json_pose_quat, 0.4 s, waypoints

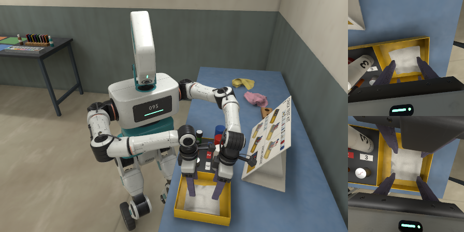R 514 -1 102, 8 10 -99, 77 -64 0, 76. L 572 69 103, -10 -12 -99, 77 -64 0, 76. Base. Camera 1039 -371 888, -72 39 -57, 48 88 -1
{"right": {"position": [0.514, -0.001, 0.102], "rotation": [0.027, -0.903, -0.424, -0.056], "gripper": 0.076}, "left": {"position": [0.572, 0.069, 0.103], "rotation": [0.033, 0.902, 0.424, -0.070], "gripper": 0.076}, "base": [0.000, 0.000, 0.000]}

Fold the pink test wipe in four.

{"right": {"position": [0.509, -0.006, 0.117], "rotation": [0.023, -0.917, -0.394, -0.056], "gripper": 0.042}, "left": {"position": [0.567, 0.068, 0.117], "rotation": [0.032, 0.913, 0.402, -0.069], "gripper": 0.042}}
